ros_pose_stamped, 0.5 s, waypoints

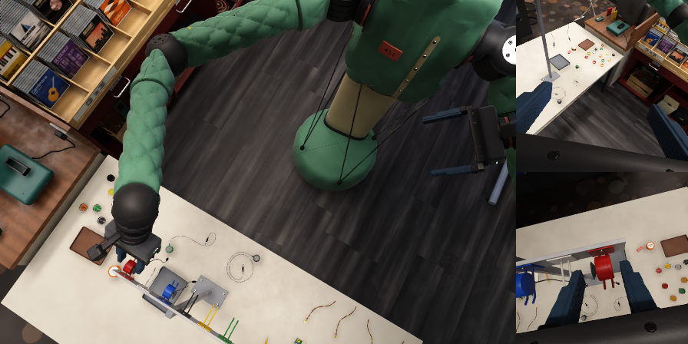R 1007 -397 1459, 56 -5 -83, -8 -100 0, 41. L 499 101 1573, 38 -75 -53, -89 -46 1, 110. Camera 889 -132 2290, -23 -11 -97, -43 90 0
right_pose: {position: {x: 1.0072, y: -0.3974, z: 1.4588}, orientation: {x: 0.955, y: -0.038, z: 0.294, w: 0.014}}
right_gripper: {position: 0.0411}
left_pose: {position: {x: 0.4986, y: 0.1007, z: 1.5734}, orientation: {x: 0.748, y: -0.455, z: 0.411, w: 0.254}}
left_gripper: {position: 0.1100}

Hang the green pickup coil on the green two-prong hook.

right_pose: {position: {x: 0.9245, y: -0.4029, z: 1.4451}, orientation: {x: 0.957, y: 0.005, z: 0.291, w: -0.001}}
right_gripper: {position: 0.0461}
left_pose: {position: {x: 0.4983, y: 0.1003, z: 1.5735}, orientation: {x: 0.748, y: -0.455, z: 0.411, w: 0.254}}
